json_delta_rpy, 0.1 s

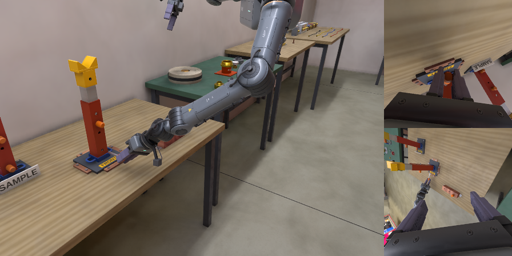R 422 -228 480, 31 53 -79, -10 -81 -58, 94. L 599 357 54, 75 -14 -64, 56 64 52, 20. Base. Camera 391 1250 629, -5 -89 -45, -100 6 1

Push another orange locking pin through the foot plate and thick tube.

{"left": {"position": {"x": 5.8, "y": -3.9, "z": -0.3}, "rotation": {"roll": -0.2, "pitch": 0.0, "yaw": 0.4}, "grip": 0.00}}
